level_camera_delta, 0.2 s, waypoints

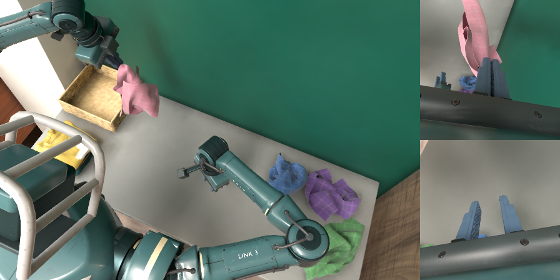R 45 972 388, 0 100 0, -55 0 84, 30. L -210 697 608, 26 94 19, 35 -28 89, 2. Base. Camera 1911, 4 88 48, 100 -5 0

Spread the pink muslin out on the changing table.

L500500500500500500498
